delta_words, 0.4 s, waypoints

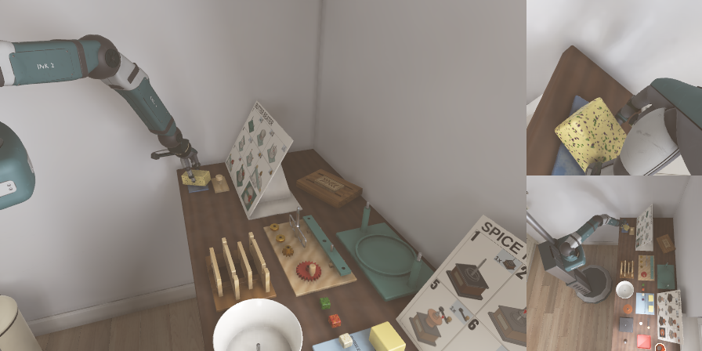R -272 632 1122, 21 98 -2, 10 0 99, 33, tips 15 13 124, 15 77 125, 6 45 63. Base. Camera 1456, -1 50 87, 100 2 0

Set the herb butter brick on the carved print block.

R right 1 up 74 away 1 tipaway 1 cw 4 tipleft 3 close 15t501518497i502482497m500500500 B500500500
